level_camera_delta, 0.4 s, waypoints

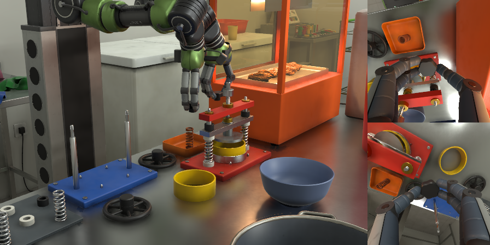R 21 284 1115, 0 100 0, -18 0 -98, 27, tips 0 -22 145, 12 22 147, -12 22 146. L 102 312 1346, 0 100 0, 84 0 54, 27, tips 0 22 145, 12 -23 146, -12 -23 146. Base. Camera 488, 0 29 96, 100 0 0

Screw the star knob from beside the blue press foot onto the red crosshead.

R542486533500480500485t500514495i500488496m500490497 L559461445500460500486t500487496i500511497m500513496 B500500500
